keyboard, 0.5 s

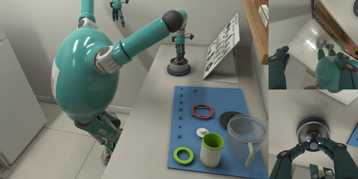R 217 661 1189, 0 100 -1, 10 -1 -100, 20, tips 0 -19 144, 12 15 146, -12 19 146. L -147 489 1407, 0 100 0, 40 0 -92, 126, tips 0 75 145, 12 -74 147, -12 -74 147. Base. Camera 767, -6 60 80, 100 9 0

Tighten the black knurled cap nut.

R> z16 thumb 0 -8 1 index 0 11 1 middle 0 7 1
